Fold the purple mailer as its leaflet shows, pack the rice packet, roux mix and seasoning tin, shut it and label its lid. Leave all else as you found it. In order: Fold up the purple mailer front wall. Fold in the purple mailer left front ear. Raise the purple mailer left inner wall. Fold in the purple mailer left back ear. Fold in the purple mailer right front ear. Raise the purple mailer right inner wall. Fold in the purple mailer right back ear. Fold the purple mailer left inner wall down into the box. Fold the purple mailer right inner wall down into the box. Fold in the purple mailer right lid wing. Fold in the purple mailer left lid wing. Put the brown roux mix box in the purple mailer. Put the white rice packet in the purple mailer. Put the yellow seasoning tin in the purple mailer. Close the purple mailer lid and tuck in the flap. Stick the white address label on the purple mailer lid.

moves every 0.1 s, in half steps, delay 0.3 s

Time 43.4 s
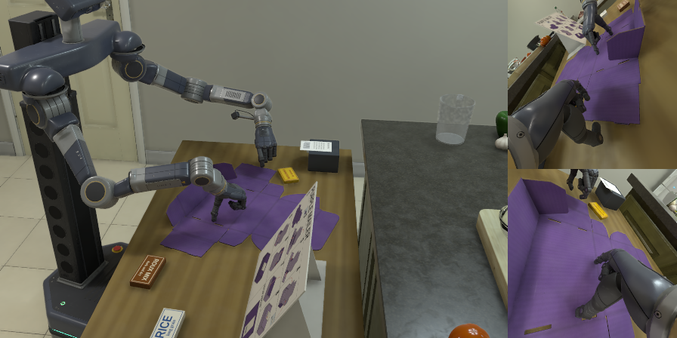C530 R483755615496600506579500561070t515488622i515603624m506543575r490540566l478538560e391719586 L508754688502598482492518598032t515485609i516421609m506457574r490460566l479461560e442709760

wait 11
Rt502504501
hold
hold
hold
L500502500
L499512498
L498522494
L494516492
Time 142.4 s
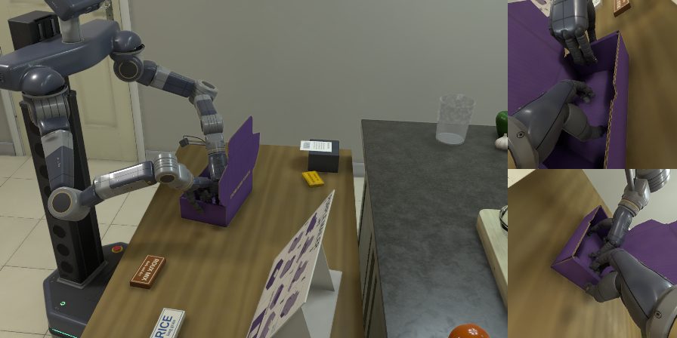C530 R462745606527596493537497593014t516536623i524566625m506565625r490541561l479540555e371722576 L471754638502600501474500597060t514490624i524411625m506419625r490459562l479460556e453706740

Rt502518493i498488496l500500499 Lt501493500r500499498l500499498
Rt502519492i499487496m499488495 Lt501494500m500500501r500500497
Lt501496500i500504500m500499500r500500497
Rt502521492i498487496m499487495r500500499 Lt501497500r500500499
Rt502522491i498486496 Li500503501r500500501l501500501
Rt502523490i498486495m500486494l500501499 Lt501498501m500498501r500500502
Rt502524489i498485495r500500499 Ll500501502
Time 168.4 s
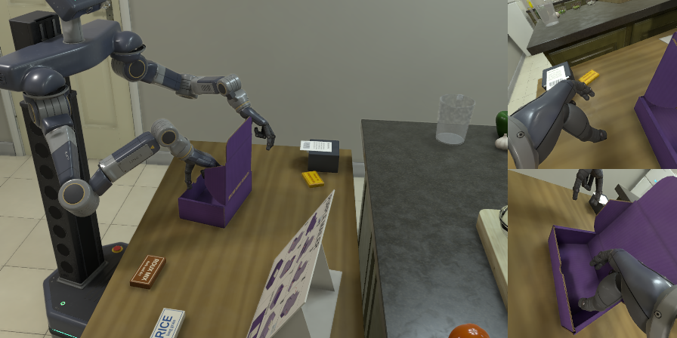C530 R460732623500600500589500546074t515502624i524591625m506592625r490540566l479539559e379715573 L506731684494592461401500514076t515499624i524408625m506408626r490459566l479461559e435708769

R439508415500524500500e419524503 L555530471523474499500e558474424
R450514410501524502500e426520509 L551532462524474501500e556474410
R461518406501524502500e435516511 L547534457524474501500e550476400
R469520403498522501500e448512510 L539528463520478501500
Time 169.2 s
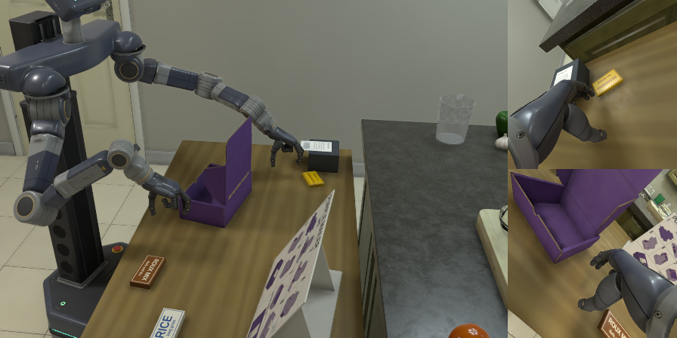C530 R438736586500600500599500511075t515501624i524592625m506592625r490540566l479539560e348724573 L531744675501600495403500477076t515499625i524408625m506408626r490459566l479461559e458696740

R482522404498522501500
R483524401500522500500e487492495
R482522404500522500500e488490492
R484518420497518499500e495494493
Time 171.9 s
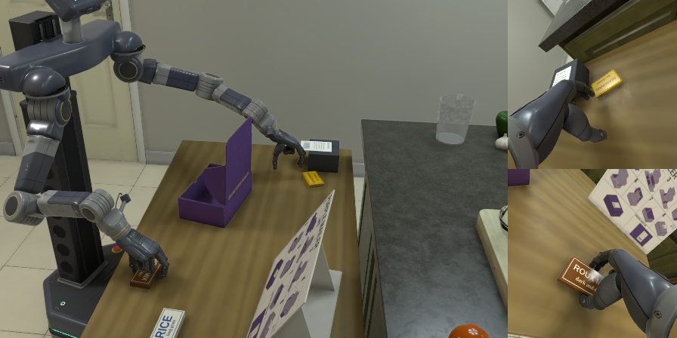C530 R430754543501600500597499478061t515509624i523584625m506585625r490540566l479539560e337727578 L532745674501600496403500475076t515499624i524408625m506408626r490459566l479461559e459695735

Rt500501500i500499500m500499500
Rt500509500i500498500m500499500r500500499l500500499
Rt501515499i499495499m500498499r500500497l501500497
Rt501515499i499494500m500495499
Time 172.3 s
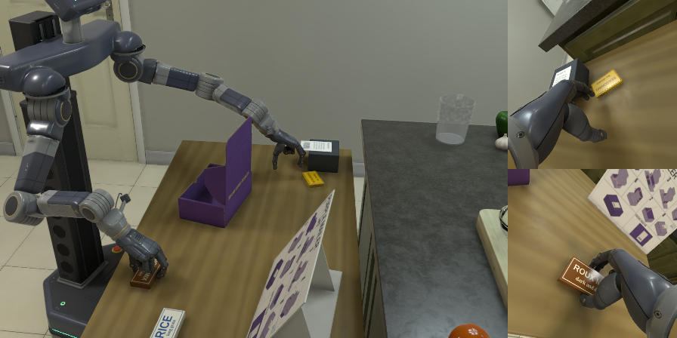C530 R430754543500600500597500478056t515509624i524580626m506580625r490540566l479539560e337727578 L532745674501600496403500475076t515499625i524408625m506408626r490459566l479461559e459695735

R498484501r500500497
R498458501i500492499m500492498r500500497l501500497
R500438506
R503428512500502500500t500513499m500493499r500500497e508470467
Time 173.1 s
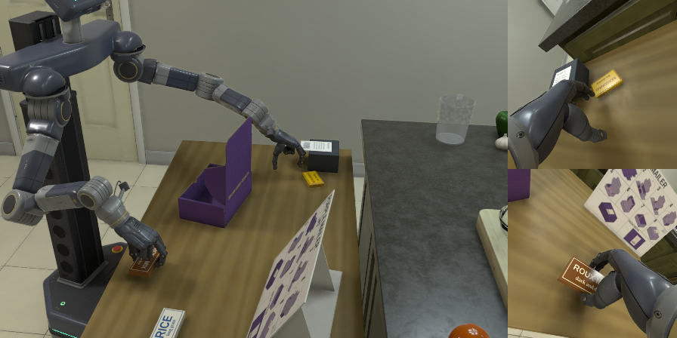C530 R430743544500600500597500477052t515512625i524580625m506580625r490540561l479539555e338723574 L532745674501600496403500475076t515499624i524408625m506408626r490459566l479461559e459695735

R529486603501504502500e532504500
R530490604501506502500r499501499l500501499e539504499
R527490603500506500500e544504501
R527492603502506499500e551502503
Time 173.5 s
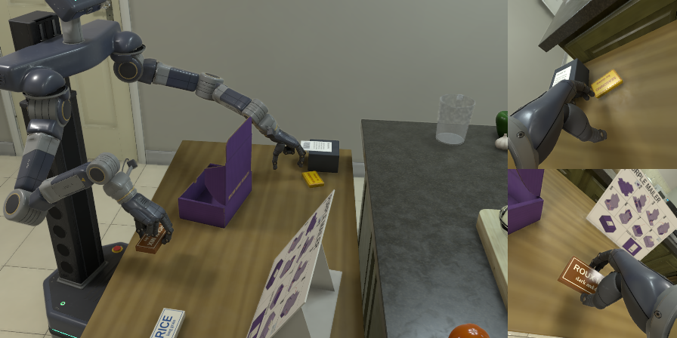C530 R434734558500600500597499474052t515512624i524580625m506580625r490540558l479539553e342722572 L532745674501600497403500475076t515499624i524408625m506408626r490459566l479461559e459695735

R527492603502504499500t502514499r500502499l500501499e561498501
R527492603500504500500e570496502
R531492602500506500500e580490506
R534492603e587486512
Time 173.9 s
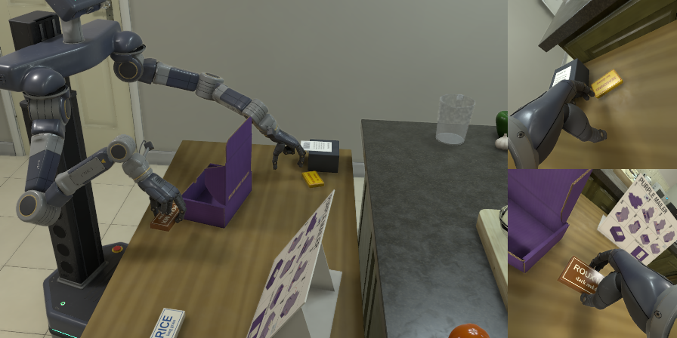C530 R441732581500600500595500470052t515513624i524580625m506580625r490541557l478540552e351723573 L532745674501600496403500475076t515499625i524408625m506408626r490459566l479461559e459695735

R538494599500504500500e592484518
R548496595e593482527
R554500590e592478534
R560502588e588476540
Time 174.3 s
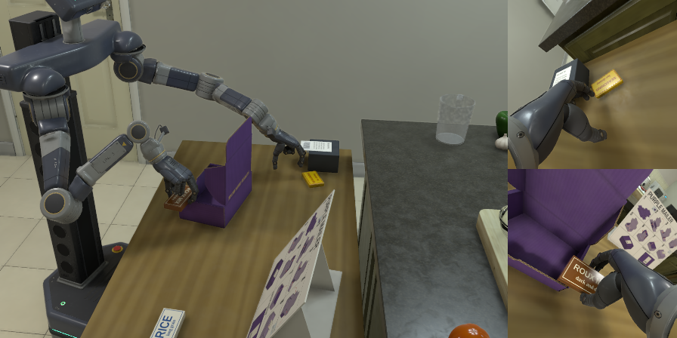C530 R448731604500600500594500467052t516512625i524580625m506580625r490543556l478541551e368721574 L532745674501600496403500475076t515499624i524408625m506408626r490459566l479461559e459695735

R555502577e575478541
R545502562e556482537 L498498501
R529500540
R511498517
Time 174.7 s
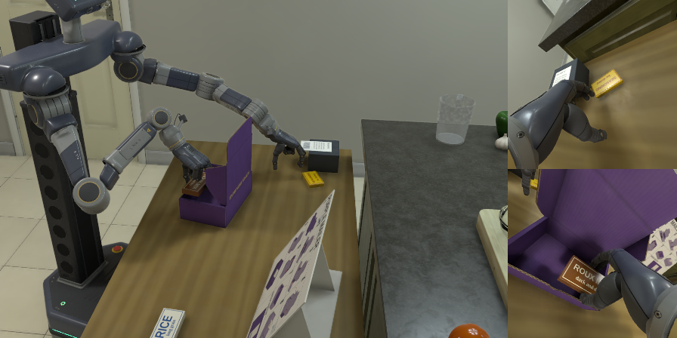C530 R460731624500600500594500465052t516512625i524580625m506580625r490543556l478541551e389717581 L532745675501600496403500475076t515499624i524408625m506408626r490459566l479461559e459695735

hold
hold
hold
hold
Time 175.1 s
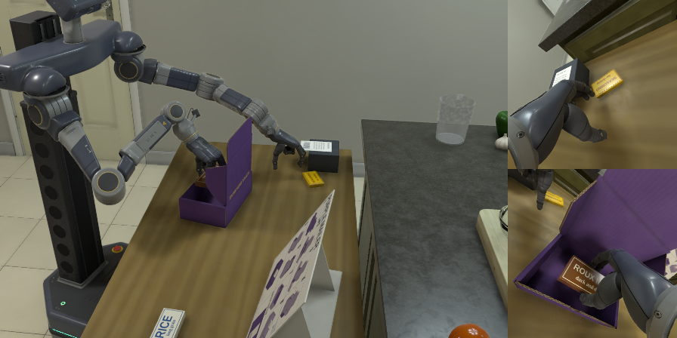C530 R467731633500600500594500466052t516512625i524580625m506580625r490543556l478541551e397714587 L532745675501600496403500475076t515499624i524408625m506408626r490459566l479461559e459695735

R497498499
R497498497
hold
hold
hold
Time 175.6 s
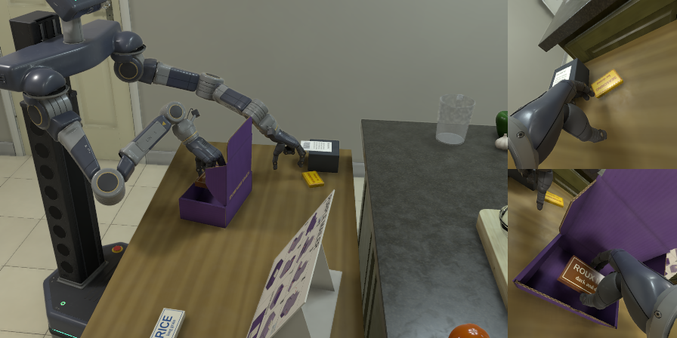C530 R467731633500600500594500466052t516512625i524580625m506580625r490543556l478541551e397714587 L532745675501600496403500475076t515499624i524408625m506408626r490459566l479461559e459695735

R511512495
R524528490500498500500t500514499l500501500
R520546492
R511558495
R503566497e476524504
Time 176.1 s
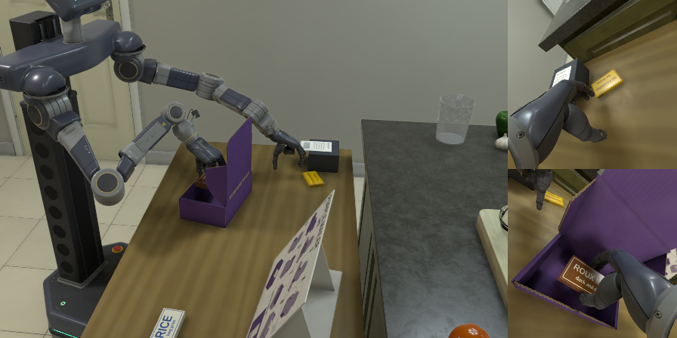C530 R468732632500600500594500466052t516512625i524580625m506580625r490543556l478541551e397714587 L532745675501600496403500475076t515499624i524408625m506408626r490459566l479461559e459695735

R501566497e477522501
R500552500e482518503
R498536501t500511499i499495500m500495499
R497516499t500504500i500498500m500498500
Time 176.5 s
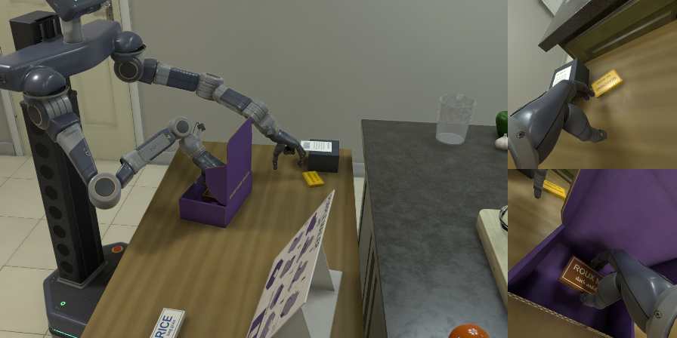C530 R471745631500600500594500467052t515512625i524580625m506580625r490543556l478542551e393719587 L532745675501600496403500475076t515499624i524408625m506408626r490459566l479461559e459695735

R497504499t500499500i500501500m500501500
Rt500498500i500502500m500502500
R498500501t500497500i500503500m500504500
Rt500496500i500504500m500505500
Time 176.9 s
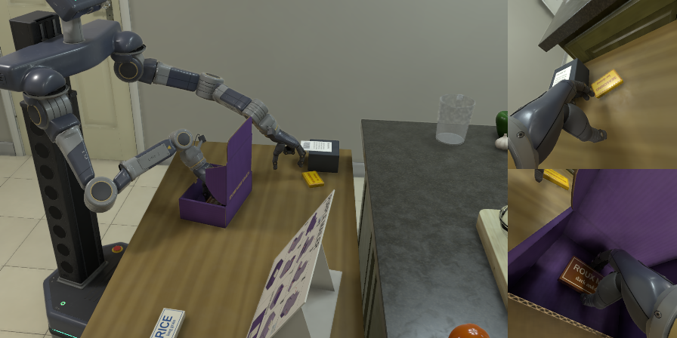C530 R472753631500600500594500466053t515512625i524580625m506580625r490543556l478542551e389722588 L532745675501600496403500475076t515499624i524408625m506408626r490459566l479461559e459695735

Rt500489500i500510500m500512500r500500503l501498502
Rt500490499m500513500r500499504l500499503
Rt500495500m500512500r500498507l500499504
Rm500507500r500499504l500499503
Rt500501500r500501504l501498504
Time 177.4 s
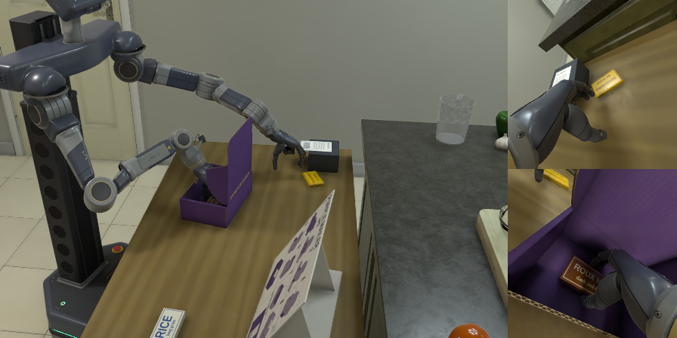C530 R472754631500600500594500466064t515506625i524586625m506585625r490543556l478542551e389722588 L532745675501600496403500475076t515499625i524408625m506408626r490459566l479461559e459695735

Rr500500502
Rm499500500r500500502l501499503
Rm500499500
Rm500498500r500499501l500500502
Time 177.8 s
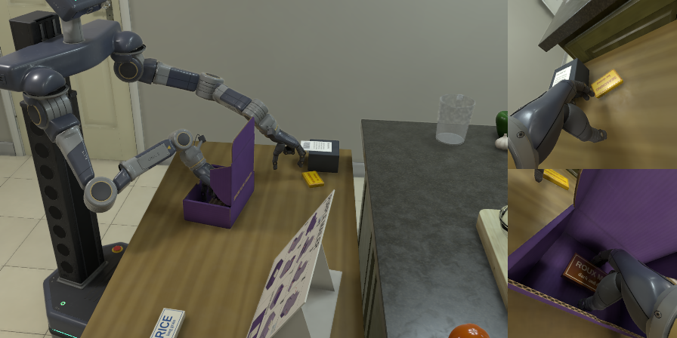C530 R472754631500600500594500466078t515501625i524592625m506597625r490541563l478540556e389722588 L532745675501600496403500475076t515499625i524408625m506408626r490459566l479461559e459695735

R500494500m500497500r500499501
R503472497m500496500
R507446495r500500501
R502428495m500498500r500500501
R491422495e523468486
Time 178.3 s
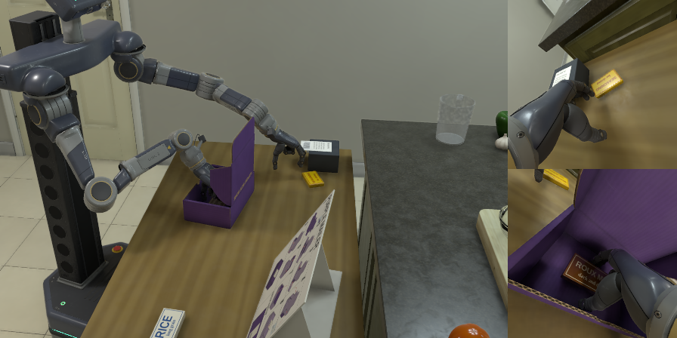C530 R472753631500600500594500467077t515501624i524592625m506595625r490541565l478539559e390722588 L532745675501600496403500475076t515499625i524408625m506408626r490459566l479461559e459695735

R473432492498498496500e505478481
R453448487496498491500e482496477
R436464475495496487500
R425476459497494486500
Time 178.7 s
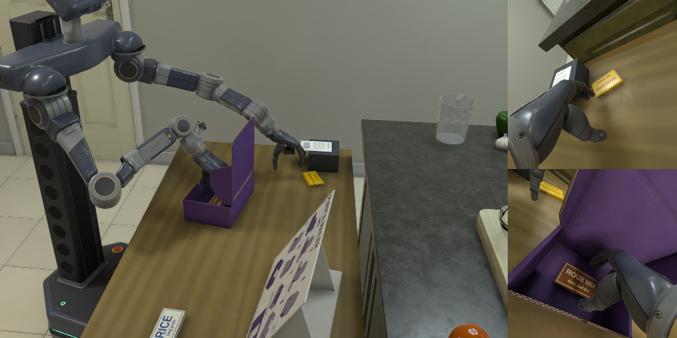C530 R472739630500600500594500467076t515501624i524592625m506592625r490540566l478539560e394716587 L532745675501600496403500475076t515499625i524408625m506408626r490459566l479461559e459695735

R425488438497494488500
R431496420497496493500e394526463
R441500410497496499500e396514467
R454504404496494502500e402508477
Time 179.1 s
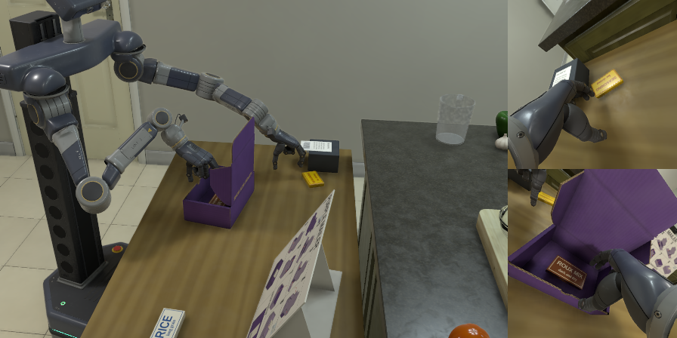C530 R460731624509600497595490470076t515501624i524592625m506592625r490540566l478539560e385719580 L532745675501600496403500475076t515499624i524408625m506408626r490459566l479461559e459695735

R469504398495496504500e416500480
R478504394495498504500e432492482
R484506392493498505500e444486484
R488508392493498505500e455484484
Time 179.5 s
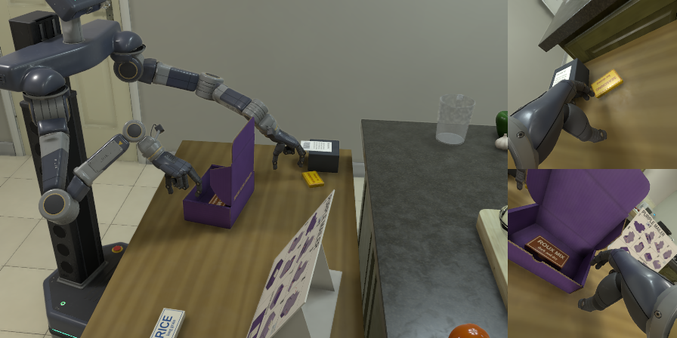C530 R447731605512599495596487474076t515501624i524592625m506592625r490540566l478539560e361723574 L532745675501600496403500475076t515499624i524408625m506408626r490459566l479461559e459695735

R491508393492498506500e467480483
R495510394492498506500t500501500i500499500e476480484
R499512397492498506500m500499500e485478485
R501512396489500505500e491478484
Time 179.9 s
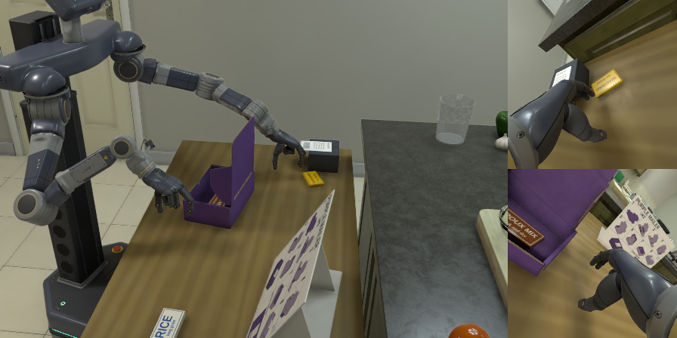C530 R444732581509599491597489476076t515501624i524592625m506592625r490540566l478539560e348721570 L532745675501600496403500475076t515499624i524408625m506408626r490459566l479461559e459695735

R505514396489500505500e498478484
R508516397489500505500e506478482
R510516399486500503500e510478483
R510516399486500503500e515478483
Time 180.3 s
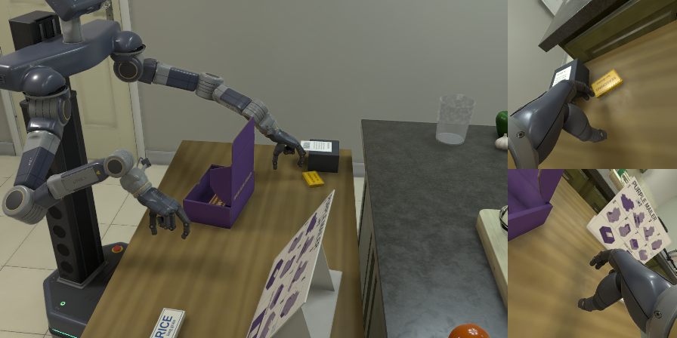C530 R444735558504599485597492478074t515502624i524591625m506592625r490540566l478539560e343716567 L532745674501600496403500475076t515499624i524408625m506408626r490459566l479461559e459695735

R510516399486500503500e521476483
R510518399486500503500
R510516399486498503500
R510516399486498503500
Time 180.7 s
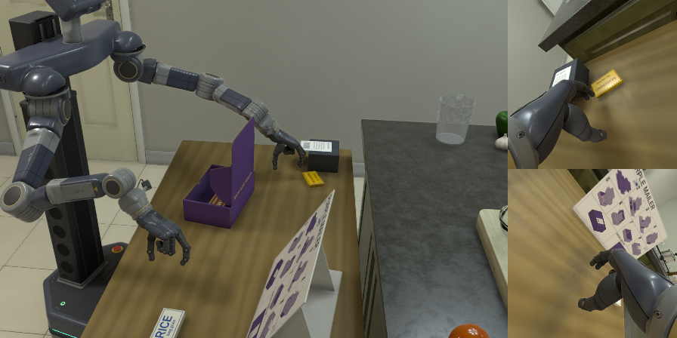C530 R446739534501597476598494479074t515502624i524591625m506592625r490540566l478539560e345711563 L532745674501600496403500475076t515499625i524408625m506408626r490459566l479461559e459695735

R511518400486500503500
R511518405488500503500
R508514419488500503500
R507510439490500502500
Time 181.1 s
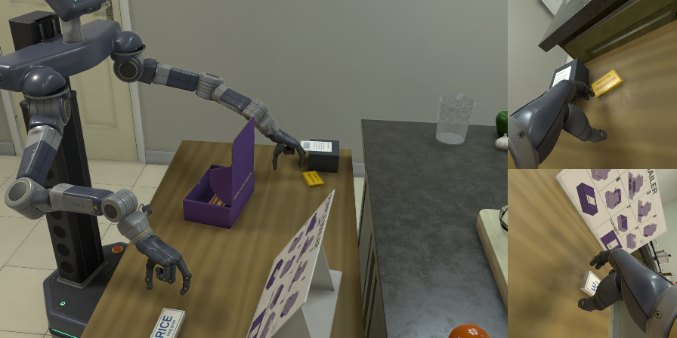C530 R448743511498594467598495480074t515502624i524591625m506592625r490540566l478539560e352706560 L532745674501600496403500475076t515499625i524408625m506408626r490459566l479461559e459695735

R504504468
hold
hold
hold
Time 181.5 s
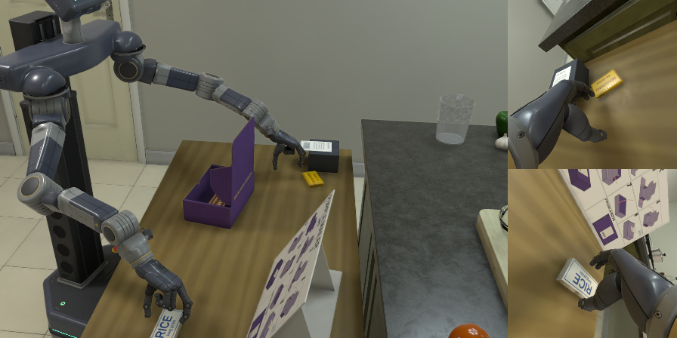C530 R450746492496592460598496481074t515502624i524591625m506592625r490540566l478539560e362701558 L532745674501600497403500475076t515499624i524408625m506408626r490459566l479461559e459695735

R499498503
hold
R501506502
R503520501e512498502
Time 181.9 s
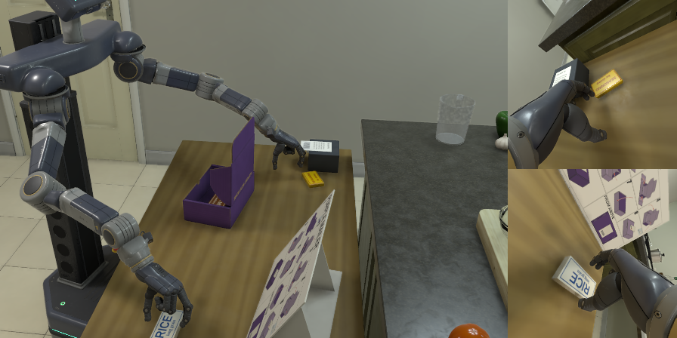C530 R450746491496591460598496481074t515502624i524591625m506592625r490540566l478539560e362701558 L532745674501600496403500475076t515499624i524408625m506408626r490459566l479461559e459695735

R503530501t500505500i500495500m500495500
R501532502
R500526504i500495500m500495500
Rt500504500i500495500m500495500
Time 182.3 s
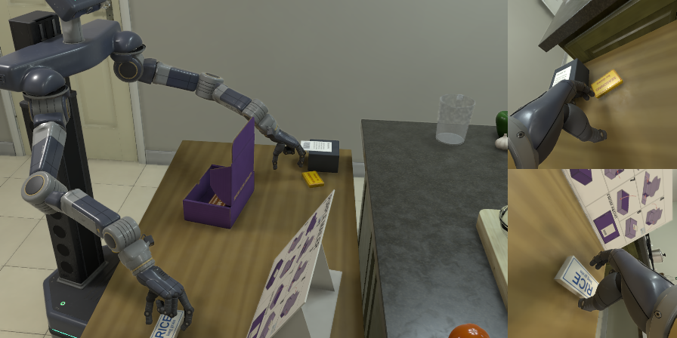C530 R451750490496591460598496481074t515502624i524591625m506591625r490540566l478539560e363701559 L532745674501600496403500475076t515499625i524408625m506408626r490459566l479461559e459695735

Rt500504500i500495500m500495500
Rt500504500i500495500m500495500
Rt500504500i500495500m500495500
Rt500504500i500495500m500495500
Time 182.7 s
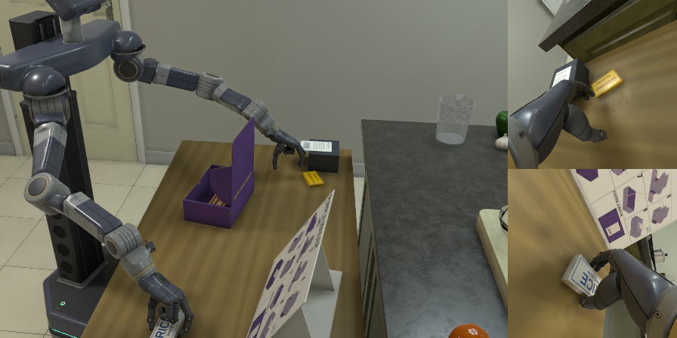C530 R451754491496591459598496481062t515507624i524585625m506585625r490540566l478539560e364702560 L532745675501600496403500475076t515499625i524408625m506408626r490459566l479461559e459695735

Rt500504500i500495500m500495500
Rt500499500i500495500m501500500
Ri500495500m500501500
R495488504i500495500
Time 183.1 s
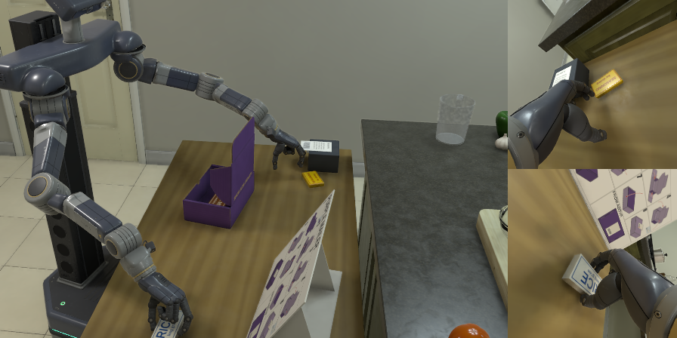C530 R451754491496591459598496481055t515510624i523582625m506580625r490540566l478539560e364703560 L532745675501600496403500475076t515499624i524408625m506408626r490459566l479461559e459695735

R492464507i500495500
R492440518t501505500i500499500m500498500
R490432532t501511500i500499500m500495499r500500498l501501498
R486442551499500498500t501516498i500495499m500492498r500500497
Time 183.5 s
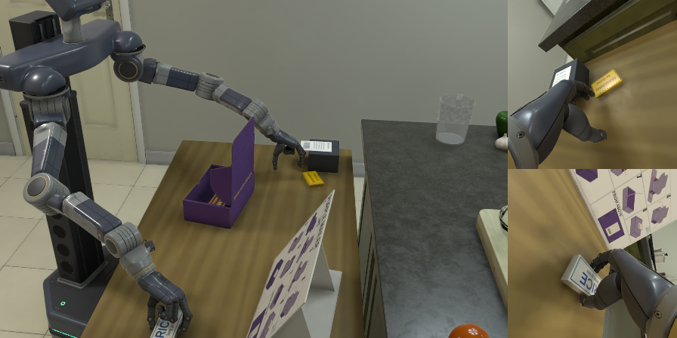C530 R451752491496591460598496481055t514509624i524578625m506580625r490540566l478539560e364703559 L532745674501600497403500475076t515499624i524408625m506408626r490459566l479461559e459695735

R483456574498502496500t501515498i500493499m500492498l501501497e450510499
R482470592500504496500t500503500i500496500m500496501r500500501l500500501
R481478601500504496500t499500502i500497501m500498502
R481482607500502494500t499499502i500497501m500498502
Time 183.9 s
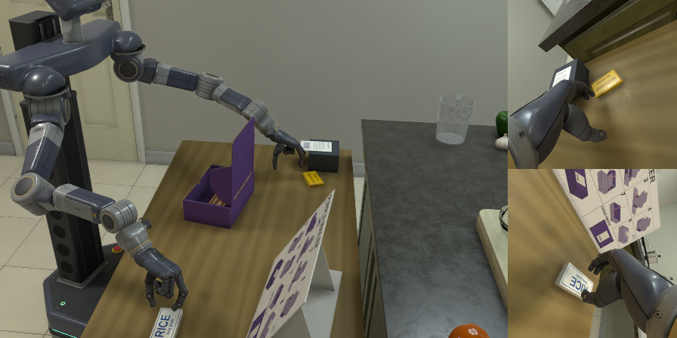C530 R448740499497591459598495481038t515521624i523574625m506574624r490541564l479540558e356702558 L532745674501600496403500475076t515499624i524408625m506408626r490459566l479461559e459695735

R479484608500502494500t500503500i500496500m500495500r500500501
R481484607500504494500t500506500i500494500m500494500e476530521
R483484606500504494500t500506500i500494500m500494500
R486486607500502496500i500495500m500495500
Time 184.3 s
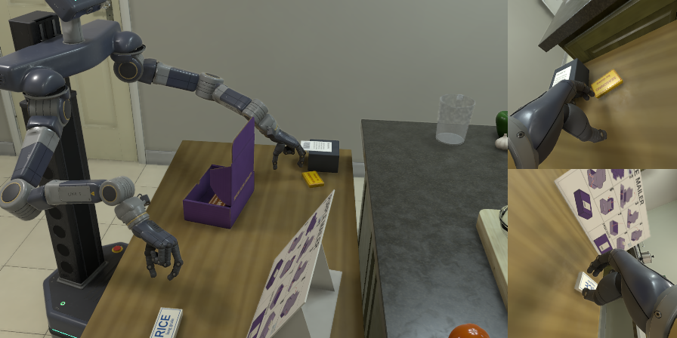C530 R444735521500591458597490478031t515523625i523569626m506570626r490541565l479539559e345708561 L532745674501600496403500475076t515499625i524408625m506408626r490459566l479461559e459695735

R488488607498502496500t500505500i500494500m500494500
R493490609498504496500t500506500i500494500m500494500e516524517
R499490608500504496500t500506500i500494500m500494500e528518515
R504492609t500506500i500494500m500494500e540518514
